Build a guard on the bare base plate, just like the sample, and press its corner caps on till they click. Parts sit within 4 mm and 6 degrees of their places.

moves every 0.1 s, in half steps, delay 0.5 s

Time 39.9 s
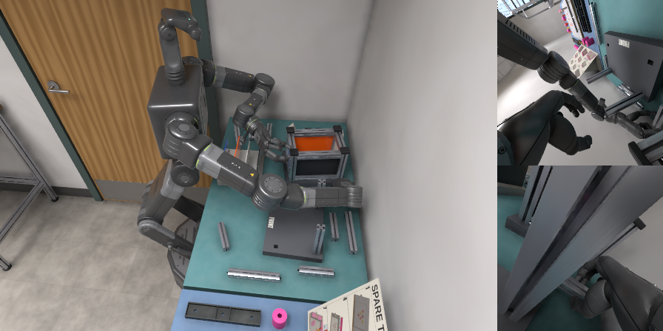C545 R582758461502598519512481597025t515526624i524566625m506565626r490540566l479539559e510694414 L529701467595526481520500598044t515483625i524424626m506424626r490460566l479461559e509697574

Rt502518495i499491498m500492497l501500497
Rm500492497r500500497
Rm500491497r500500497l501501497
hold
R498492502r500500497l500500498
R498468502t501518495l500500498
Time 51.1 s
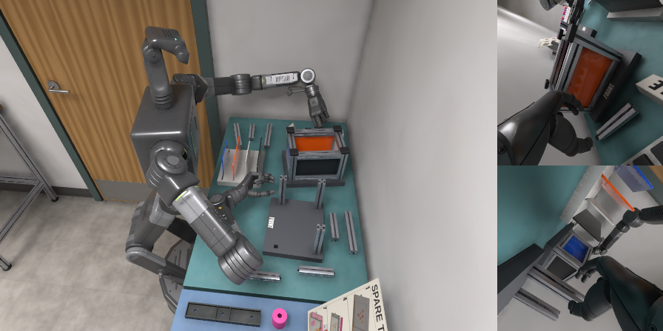C545 R515731453600500502498502600044t515517624i524575625m506576625r490540566l478539559e489700359 L576739545548587492516500599053t515487625i524419626m507419626r490460566l479461559e484698576

hold
hold
hold
hold
R496500498 L498496498
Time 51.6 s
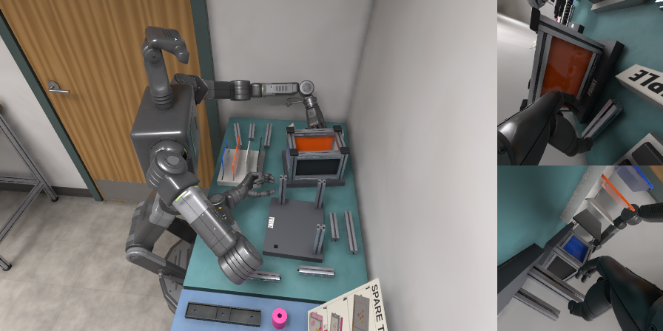C545 R515731453600500501499502600044t515517624i524575625m506576625r490540566l478539559e489700359 L576746545549587491517500598053t515487625i524419626m507419626r490460566l479461559e484702575

L498496496
hold
L498496498
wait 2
L498520500t500494500i500505500m500505500
L498542498
L496552498t500494500i500506500m500506500
L498544498t500495500i500506500m500506500
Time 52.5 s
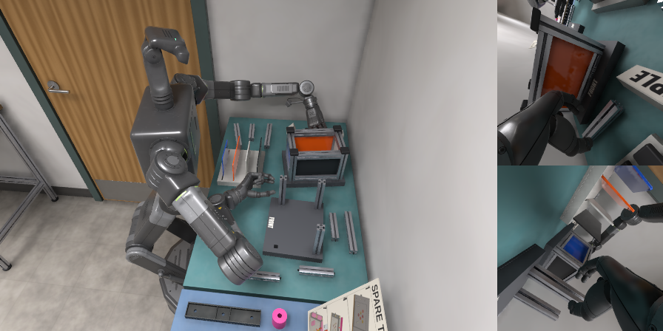C545 R515731453600500501499502600044t515517624i524575625m506576625r490540566l478539559e488701359 L576746545549587492517500598053t515487625i524419626m507419626r490460566l479461559e484702575

L498534500t500496500i500506500m500506500
L498522498t500495500i500506500m500506500e503500494
L498510500t500495500i500506500m500506500e502496500
Lt500495500i500506500m500506500
Lt500495500i500507500m500506500
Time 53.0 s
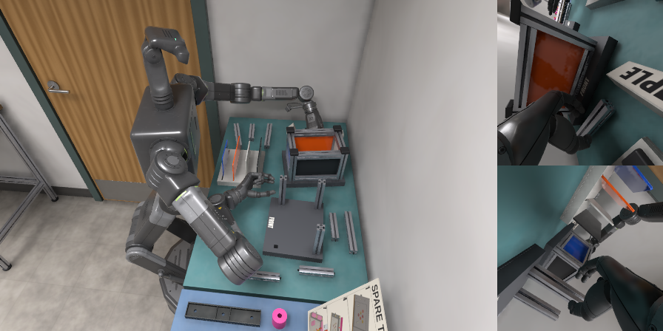C545 R515731453600500501499502600044t515517624i524575625m506576625r490540566l478539559e488701359 L576756545549587491517500598037t515479625i524427626m506427626r490460566l479461559e484705572

Lt500494500i500507500m500501500
Lt500499499i500502499m500502499
Lt501491497i499504498m500504498r500500499
Lt501485495i498507497m499508497r500500497l500500498
Lt502480494i498510497m499509496l501500497
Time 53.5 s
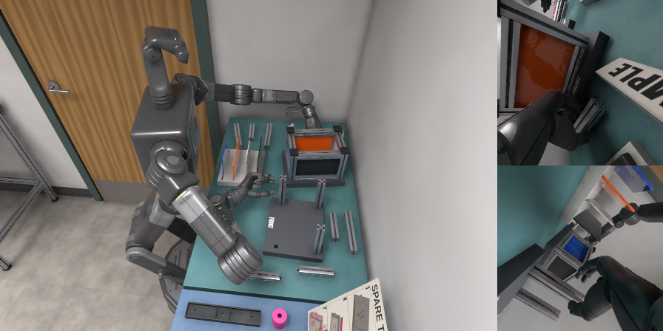C545 R515731453600500501499502600044t515517624i524575625m506576625r490540566l478539559e488701359 L576759545549587491517500598023t515473625i524435626m506435626r490460566l479461559e484705571

L498496498r500500497
R498498498 Lr500500497l501499497
Lm500509497r500500497
Lr500500497l500500498
R499498494 L498492498r500500497l500500498
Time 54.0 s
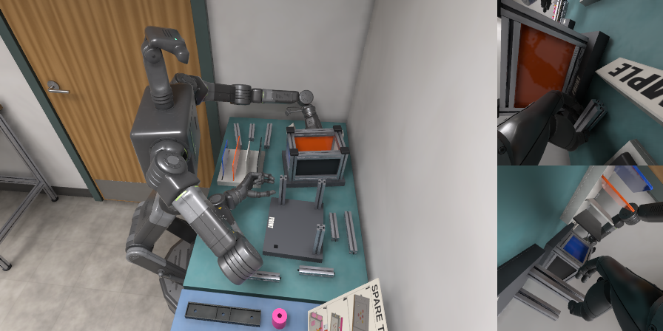C545 R515731453600500501499502600044t515517624i524575625m506576625r490540566l478539559e488700359 L576759545549587491517500598020t515471624i524437625m506436625r490460564l479461557e484705571

R498492472e471488465 L498466500
R501484442e445466435 L498438500
R502476410e412444410 L498416498r500499498l500499498
R504470390e386422400 L496418498
R504470382 L496444498
R504468384 Lt501482494r499499499l500499499
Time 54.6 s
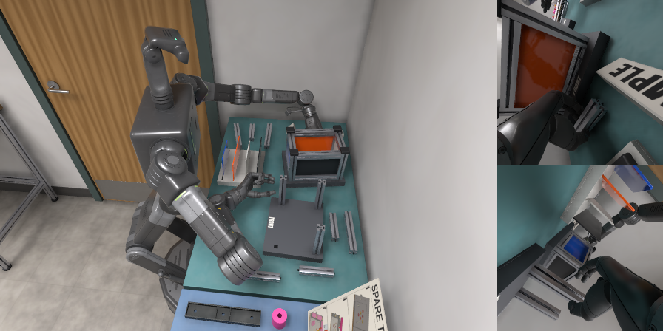C545 R515730450600501501499502600044t515517624i524575625m506576625r490540566l478539559e486700356 L576755545549587491517500598020t515471624i524437625m506436625r490460558l479460553e484705572

R505472392 L500496500
R504478414
R503486448 Lt501482495r500498500
R502494482
hold
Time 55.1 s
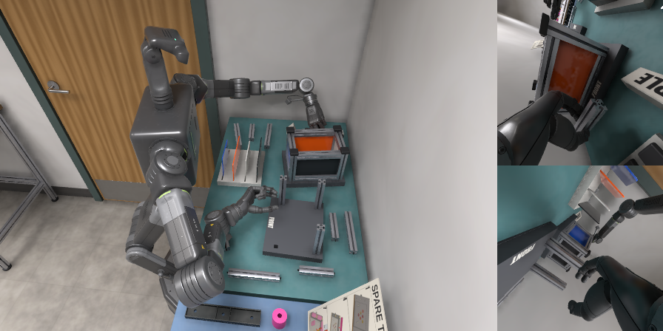C545 R516724425600500502498501600044t515517624i524575625m506576625r490540566l478539559e458680334 L576742545549587492517500599020t515471624i524437625m507436625r490459557l478459551e483700576

hold
hold
hold
hold
R498498500 B499499501
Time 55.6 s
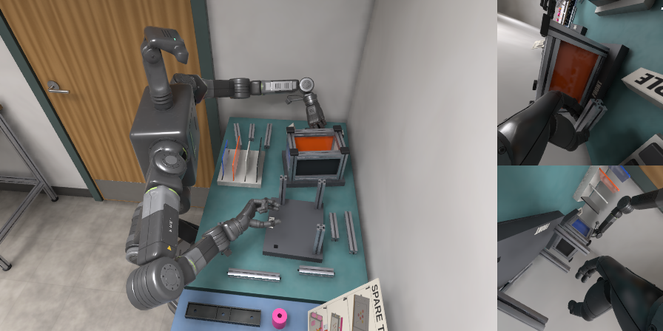C545 R517721413600500502498501600044t515517624i524575625m506576625r490540566l478539559e444672330 L576742545549587492517500598020t515471624i524437625m507436626r490457556l478459551e484700576

B498498502
hold
hold
hold
hold
hold
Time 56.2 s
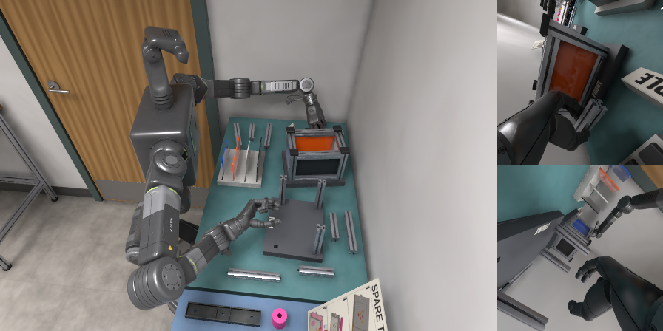C545 R517721413600500502498502600044t515517624i524575625m506576625r490540566l478539559e444672330 L575742545549587492517500599020t515471624i524437625m507436626r490457556l478459551e483700576

Le499490506
Le501478512
Le501470516
Le501470516
Le503470514
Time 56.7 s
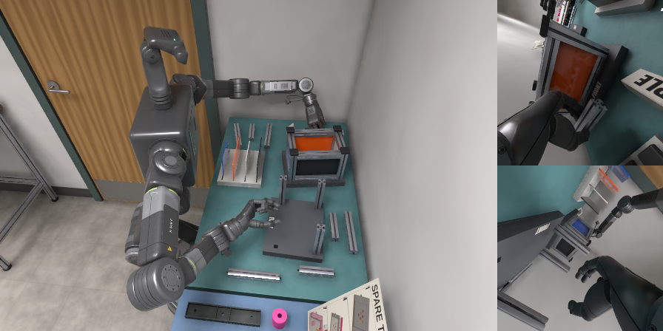C545 R517721413600500502498502600044t515517624i524575625m506576625r490540566l478539559e444672330 L575742545549587492517500599020t515471624i524437625m507436626r490457556l478459551e483700575

Le503470512
hold
hold
hold
R494484477 L498468500500498502500
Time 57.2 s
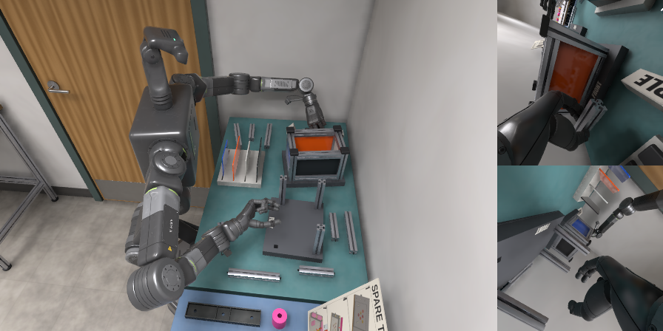C545 R517721413600500502498501600044t515517624i524575625m506576625r490540566l478539559e444672330 L575742545549587492517500599020t515471624i524437625m507436626r490457556l478459551e483693579

R490468453 L500438500500496504500e501468510
R486452429 L500404502501494506500e503450512
R483444418 L496392500501490508500e509446511
R482438406 L498374500501486512500e507442507
R481434402 L500368498501484516500e516436497
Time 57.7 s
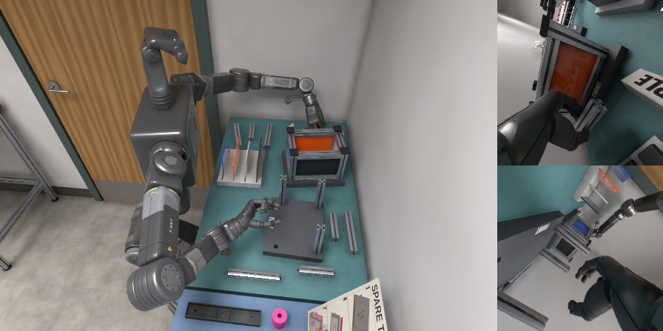C545 R516719410600501502498502600044t515517624i524575625m506576625r490540566l478539559e442671330 L575739545549587492516500599020t515471624i524437625m507436626r490457556l478459551e483690580

R483434402 L499364492500480518500e521430492
R484438406 L495368484500478522500
R487444417 L489374467500474526500
R490454431 L481384446497470530500
R494472459 L471402421497466532500
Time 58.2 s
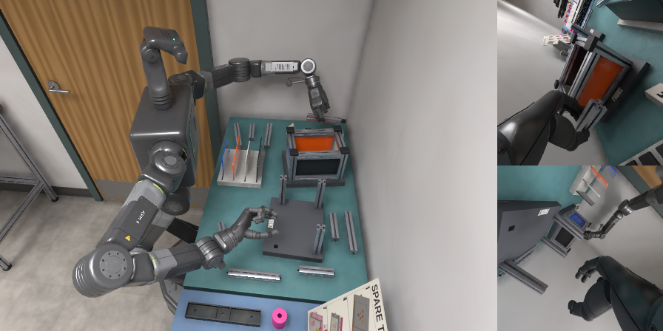C545 R512705388600500502498502600044t515517624i524575625m506576625r490540566l478539559e413654333 L575709545540592498505500600020t515471624i524437625m507436626r490457556l478459551e485676582

R497488486 L462422404495464534500e518452474
L457442390491464533500e516460475
L456458388489464533500e514470477
L454472386487464531500e514482479
L454480384485466529500e512484479
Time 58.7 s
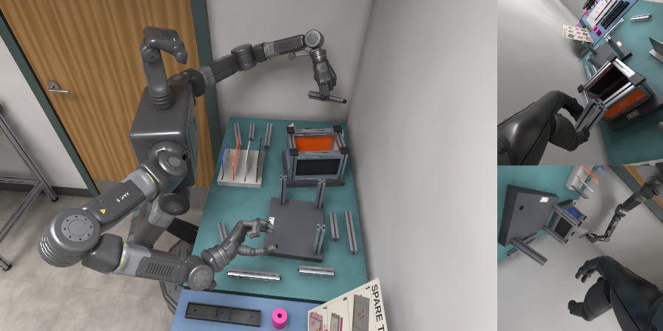C545 R509694371600501502498502600044t515517624i524575625m506576625r490540566l478539559e405639341 L569681532516599504480500598020t515471624i524437625m507436626r490457556l478459551e491660577

L452488385483466529500
L452490383482466526500i499508498m499510496r500500499
L452496385480466526500
L452502383478468524500e514496479
L454506388478468522500
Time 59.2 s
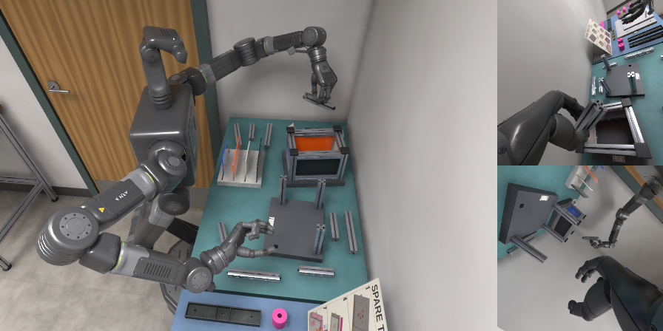C545 R509694371600500502498501600044t515517624i524575625m506576625r490540566l478539559e404639341 L556673502489599494451499587020t515471624i524437625m507436626r490457556l478459551e494653571

L452508385478468522500
L452516385476468520500
L452518385476470518500e517492465
L452524387474470518500
R500498502 L452528387475470516500
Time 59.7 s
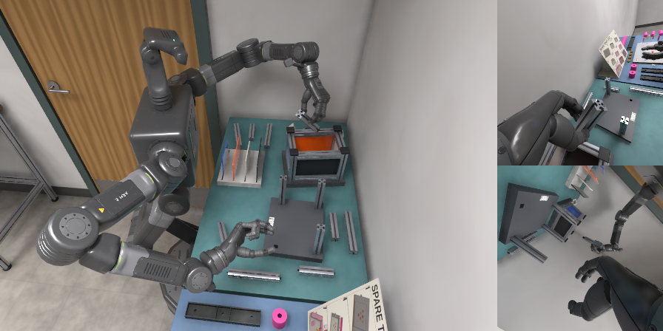C545 R509694371600500502498501600044t515517624i524575625m506576625r490540566l478539559e404639341 L545673474474593474430500572020t514471624i524437626m506436626r490457556l478459550e498652565

L452536389475470514500
L453544393475470512500
L455558398475470512500
L458568402475472510500
L464586412475474508500
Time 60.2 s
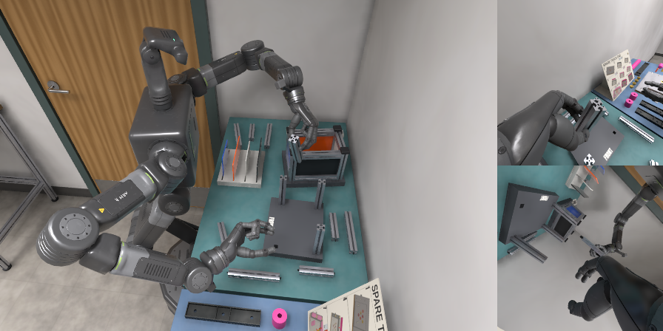C545 R509694371600500502498501600044t515517624i524575625m506576625r490540566l478539559e404639341 L532678443470580449414500551019t514471624i524437626m506436626r490457556l478459550e503651556

L470596425477476506500
L479610446480478504500
L485616463484480503500e480646456
L492608481488484503500e472618475
L495590492490490501500e471590485
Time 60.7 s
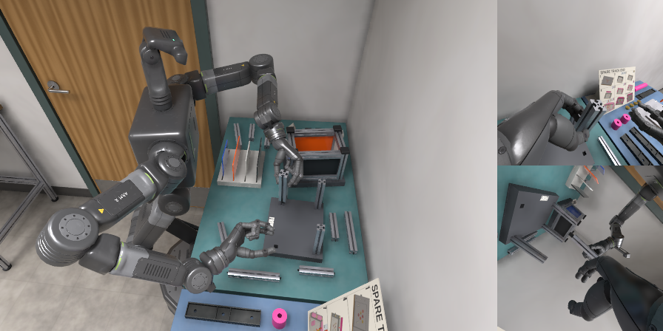C545 R509694371600500502498501600044t515517624i524575625m506576625r490540566l478539559e404639341 L520696414479563425404500527019t514471624i524437626m506436626r490457556l478459550e510664538

L500570500
L500552502498498500500
L502528504
L502510502
L502500502500498500500
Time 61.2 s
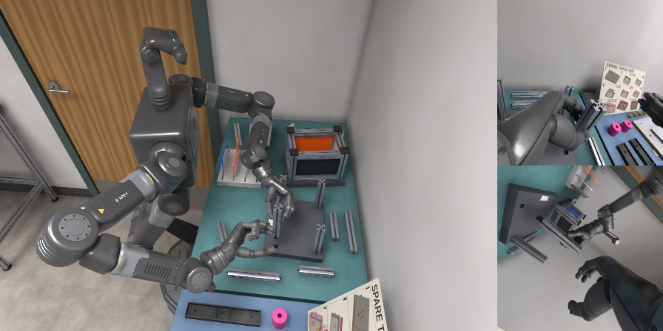C545 R509694371600500502498501600044t515517624i524575625m506576625r490540566l478539559e404639341 L517722406488553416401500515019t514471624i524437626m506436626r490457556l478459550e505696528

hold
hold
hold
hold
hold
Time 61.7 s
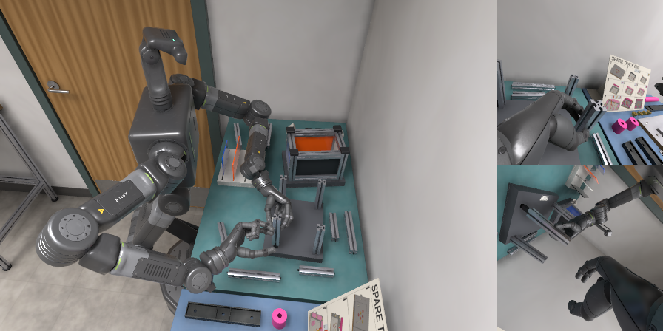C545 R509694371600500502498501600044t515517624i524575625m506576625r490540566l478539559e404639341 L517727406489553416401500514019t514471624i524437626m506436626r490457556l478459550e503702528

R504498504 L503498506
hold
R504498504 L504498504
L502498502
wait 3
L502502502498500500500
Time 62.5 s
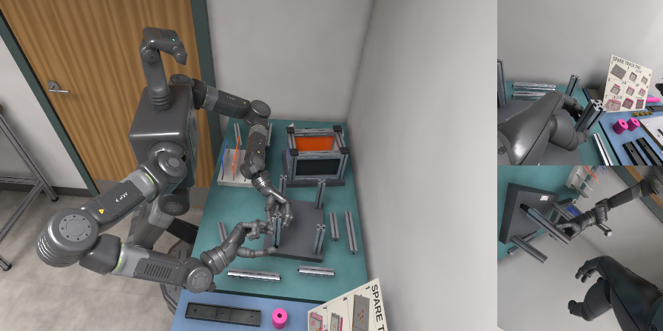C545 R509694371600500502498501600044t515517624i524575625m506576625r490540566l478539559e405639340 L518727406489553416401500513019t514471624i524437626m506436626r490457556l478459550e503703529

L500504502
L500506502
L502506502
L502510502
L502510502
L500510504
L500510504e500502498
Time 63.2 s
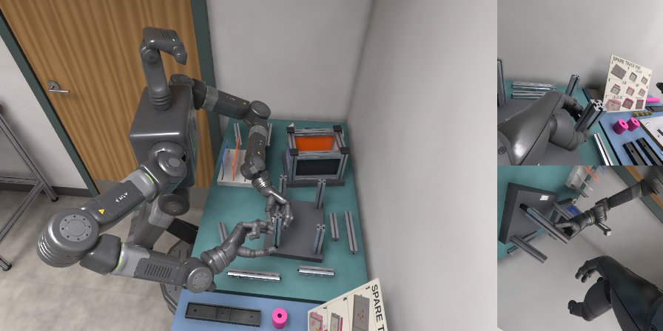C545 R509694371600500502498501600044t515517624i524575625m506576625r490540566l478539559e405639340 L518728406489553416401501513019t514471624i524437626m506436626r490457556l478459550e502704529

L500510502
L502510502
L500510502t503483495i499509497m500510495
L502510502
L502510502
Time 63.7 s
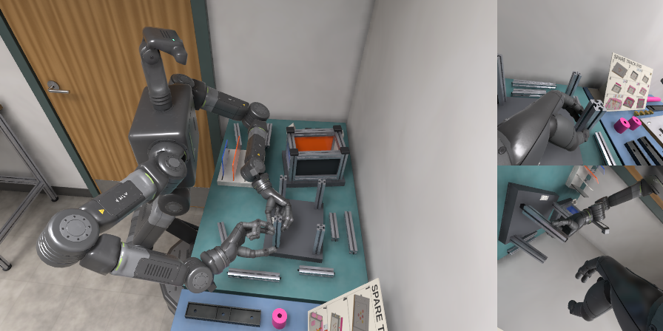C545 R509694371600500502498501600044t515517624i524575625m506576625r490540566l478539559e405639340 L518732406489553416401501513019t514471624i524437626m506436626r490457556l478459550e501706529

L500510502
hold
hold
Lm499509496
L502502504t501492498i499504499m500504498
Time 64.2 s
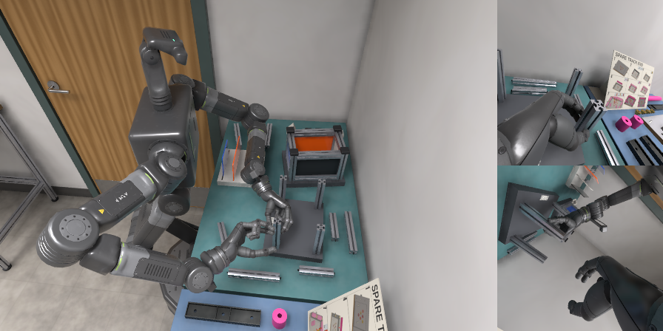C545 R509694371600500502498501600044t515517624i524575625m506576625r490540566l478539559e405639341 L518734406489553416401501514019t515472624i524437625m506437625r490457556l478459550e500707529

L501502506t500501500i500499500m501500500
L501500508m500499500
R502498504 L503496510t500501500i500498500m500499500
L506484529t500502500i500498500m499498500
L508464547500502498500t500503500i500497500m500497500e512466543
L513430553498512496500t500508500i500491500m500491500r500501502l500500503e523432556
L518400548494524495500t500513500i500486500m500486500r500502506l500501503e531396559
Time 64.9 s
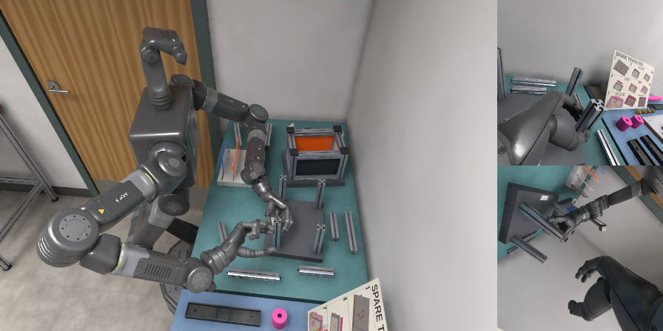C545 R509694371600500502498501600044t515517624i524575625m506576625r490540566l478539559e405639340 L518735407489553416401501514023t516473624i524436626m507435625r490457556l478459550e500708529

L528382543493540491500i499488500r500501505l501502506e533360559
L537382541491552485500r500501503l500501503e526330550
L548392548490558479500r500502503l501502503
L549410557488558475500m500499500r500502503l501501503
L548428570489560469500r500501503
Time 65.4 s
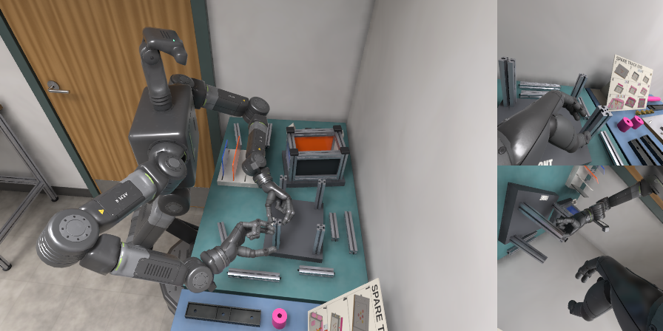C545 R509694371600500502498501600044t515517624i524575625m506576625r490540566l478539559e405639340 L520722416484552416402503521040t515481624i524426626m507426625r490458558l478459553e504695541

L541444580491560465500e488418499
L534458589491558461500r500499502l500500501e492464503
L526472597492556457500e496484504
L521476602492556453500e495494508
L515484604494554453500e495498508
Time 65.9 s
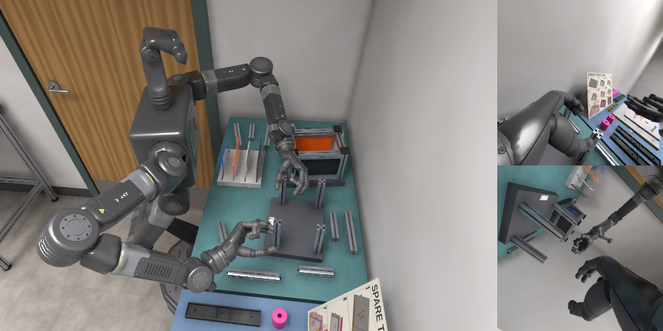C545 R509694371600500502498501600044t515517624i524575625m506576625r490540566l478539559e405639340 L529697429455551427425524562053t515488624i523420626m506419625r490461564l479461558e506654548

L509488605494550451500
L504490609494550449500
L500494612497548447500
L496498618499548448500
L491502622499548448500
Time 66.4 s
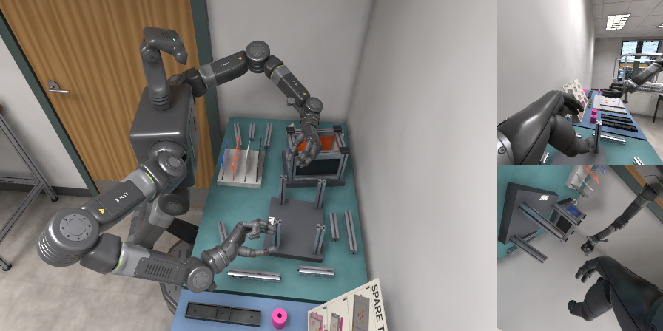C545 R510694371600500502498501600044t515517624i524575625m506576625r490540566l478539559e405639340 L535690451447565446471546584053t515488624i523420626m506419625r490460566l479461559e504649550

L487506625501548448500
L485510627503548448500e468476545
L481512629504548450500e462474549
L476520632508550455500
L472526630510550459500
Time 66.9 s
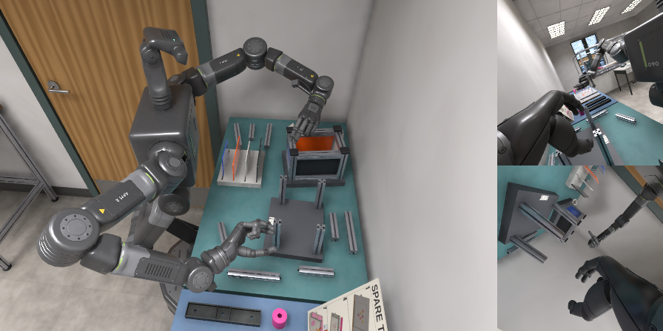C545 R510694371600500502498501600044t515517624i524575625m506576625r490540566l478539559e405639340 L535689480462585463529549582053t515488624i523420626m506419625r490460566l479461559e500647558

L471532628513550465500
L471540628515550471500
L469552622514550477500e460506545
L466562615514550483500e462510541
L465578605515548489500
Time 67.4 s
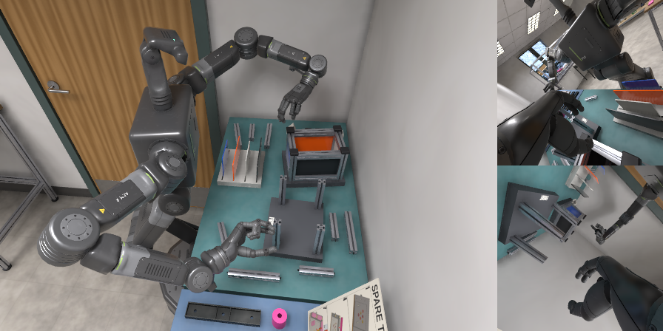C545 R509694371600500502498501600044t515517624i524575625m506576625r490540566l478539559e405639340 L531693516491597478580521557053t515488624i523420626m506419625r490460566l479461559e490642571

L468592592517544493500
L471608576514542497500
L477618556512536501500
L483622537510530503500e518538496
L490616521508522503500
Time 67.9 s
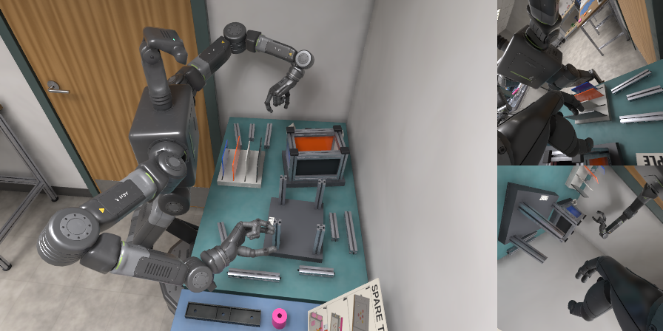C545 R509694371600500502498501600044t515517624i524575625m506576625r490540566l478539559e405639340 L524705544503599489597500523053t515488624i523420626m506419625r490460566l479461559e479644583

L497598508504514502500
L500578504502508502500e519552494
L500546500e506536499
L500518502e500516502
Le498502502
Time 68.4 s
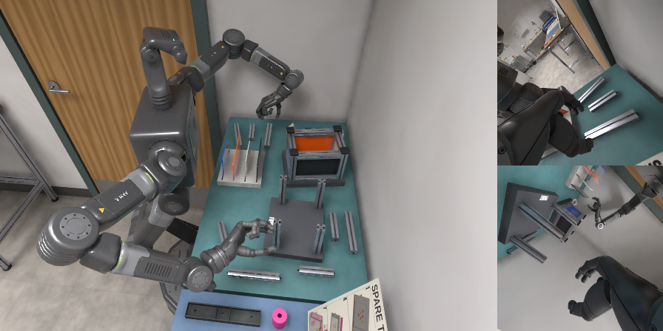C545 R509694371600500502498502600044t515517624i524575625m506576625r490540566l478539559e405639340 L517733560501600498600499491053t515488624i523420626m506419625r490460566l479461559e481654585

hold
hold
hold
hold
L500500500
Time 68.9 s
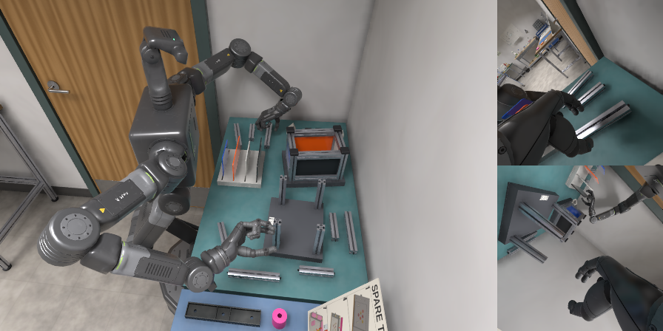C545 R510694371600500502498501600044t515517624i524575625m506576625r490540566l478539559e405639340 L517747561500600500599500486053t515488624i523420626m506419625r490460566l479461559e483661584

hold
hold
L502500500
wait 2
L500522500t500495500i500505500m500505500
L500542500
L500554502502502500500t500495500i500505500m500505500
L500548502t500496500i500506500m500505500
L500536500500500500500t499496500i500506500m500505500
L502522500t499496500i500506500m500505500
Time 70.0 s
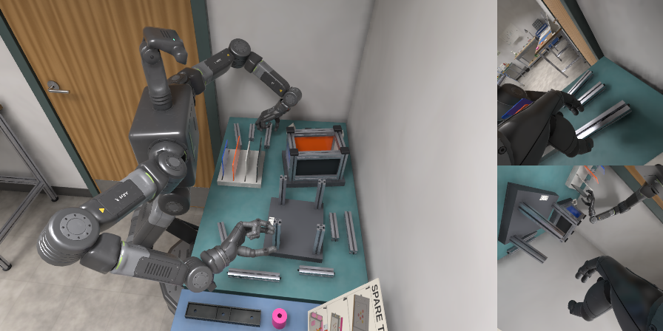C545 R509694371600500502498501600044t515517624i524575625m506576625r490540566l478539559e405639340 L517747561500600500599500487053t515488624i523420626m506419625r490460566l479461559e484662584

L502510500t500496500i500506500m500505500
Lt500496500i500506500m500505500
Lt500496500i500506500m500505500
Lt500495500i500501500m500505500
Lt500495500m500505500
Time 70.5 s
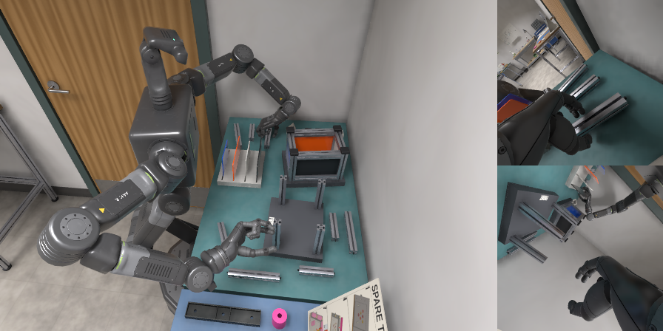C545 R509694371600500502498501600044t515517624i524575625m506576625r490540566l478539559e405639340 L516758561500600500599500486037t515481624i523429626m506428625r490460566l479461559e486668582

Lt500495500m500505500
Lt500498500m499500500
Lt500494499i500505499m500503499
Lt501487496i499509498m500507497r500500497l500499498
Lt502480493i499511496m500510495l501500497
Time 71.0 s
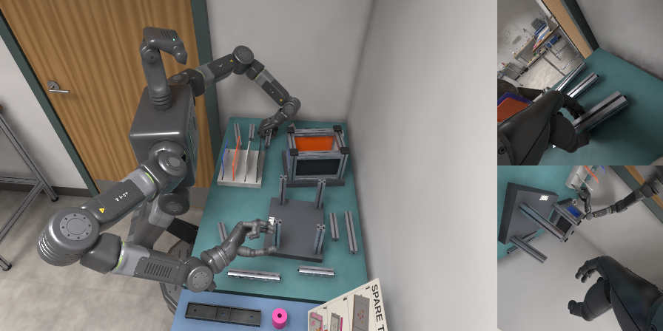C545 R509694371600500502498501600044t515517624i524575625m506576625r490540566l478539559e405639340 L516759560500600500599500486024t515474624i524435626m506435625r490460566l479461559e486668582

Li499510497r500500497l501499497
Lt502480494i499511497m499511496r500500497l501499497
Lr500500497
Lr500500497l500500498
L500482502i498510497r500500497l500500498
L502454502500502500500
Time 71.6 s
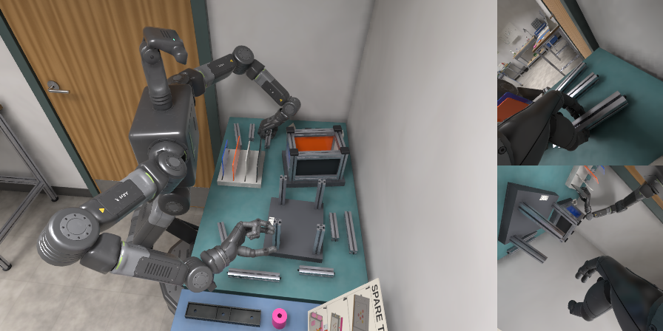C545 R509694371600500502498501600044t515517624i524575625m506576625r490540566l478539559e405639340 L516759560500600500599500486019t515471624i524437625m507437625r490460563l479461557e486668582

L502422500500508500500r500499498l500499498
L500396496500518500500
L501378488500532500500
L502370480500542500500r499499499l500499499e488430499
L501376462500552500500
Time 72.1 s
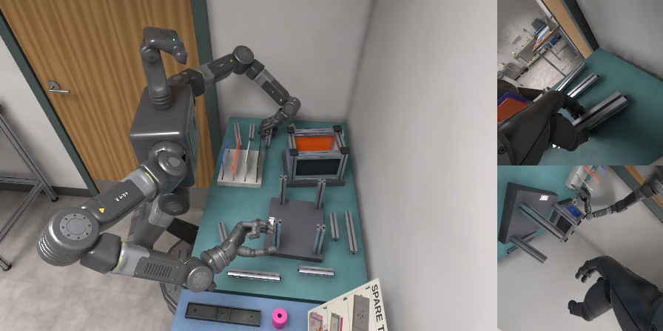C545 R509694371600500502498501600044t515517624i524575625m506576625r490540566l478539559e405639340 L516757561500600500599500486019t515472624i524438626m506438625r490460559l479460553e485666583

L503386442502562500500
L505404424502568502500r500499499
L506420410502570502500e531434443
L505440402500570500500e534432431
L505452398500568500500e531428420
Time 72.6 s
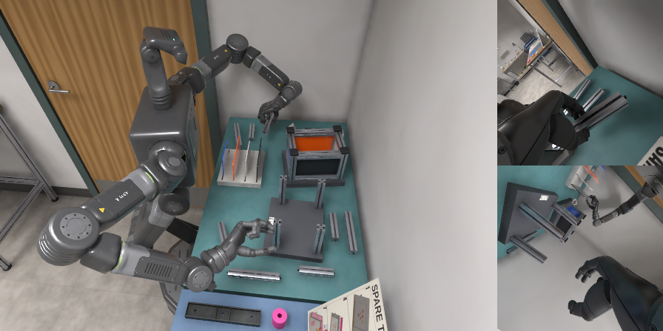C545 R509694371600500502498502600044t515517624i524575625m506576625r490540566l478539559e405639340 L517726556501600500591499458019t515472624i524438626m506438625r490458557l478458551e481651584

L505462396500570500500e529438416
L505470396500570500500e528448414
L505474394498570500500e520448411
L505478394498568500500e516456413
L505482394500568500500e517472419
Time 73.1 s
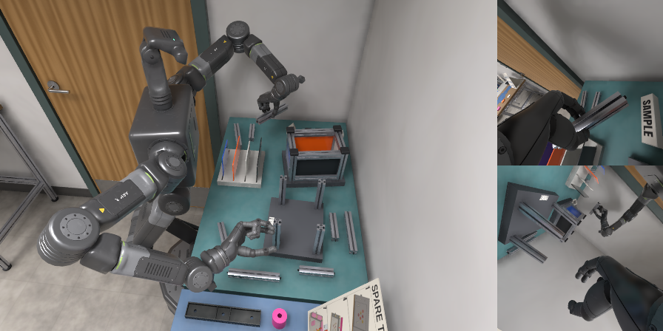C545 R509694371600500502498501600044t515517624i524575625m506576625r490540566l478539559e405639340 L517708536501600501555500416019t515472624i524438626m506438625r490458556l478458551e488635570

L505484394500568500500e516484427
L506486390498570500500e514488429
L506488390498570500500
L506492390498570500500
L506492388498570500500
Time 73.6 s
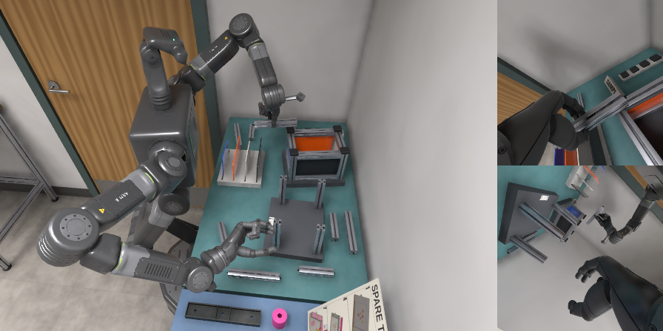C545 R509694371600500502498501600044t515517624i524575625m506576625r490540566l478539559e405639340 L519702509501600501496501400019t515472624i524438626m506438625r490458556l478458551e494623548

L506494386498570500500
L508496384498570500500e515518445
L506500382498570500500
L508504382498570500500e524542452
L508510382496570500500e536570459
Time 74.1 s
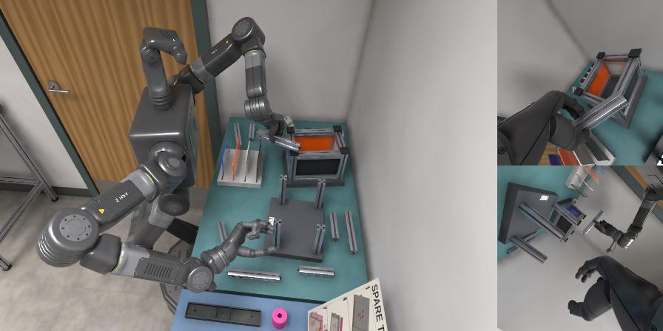C545 R509694371600500502498501600044t515517624i524575625m506576625r490540566l478539559e405639340 L520699480501600500439501421019t515472624i524438626m506438625r490458556l478458551e497622531

L508520388496568500500e541596463
L508536408496562500500e538606473
L506552436498552500500e531606485
L505558468498536500500e524596500
L503554488496520500500e516580501
